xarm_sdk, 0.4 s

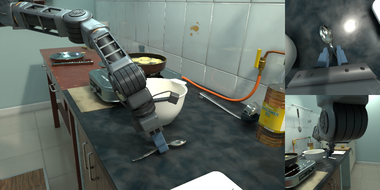R 687 -680 22, 40 -13 -91, -31 -95 0, 28. Camera 369 -1147 410, 44 81 -38, 88 -47 1
arm.set_servo_cartesian([687.0, -680.2, 21.6, -179.7, -24.6, -18.3])
arm.set_gripper_position(250)

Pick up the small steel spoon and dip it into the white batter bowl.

arm.set_servo_cartesian([677.7, -686.1, 20.0, -179.4, -24.6, -10.8])
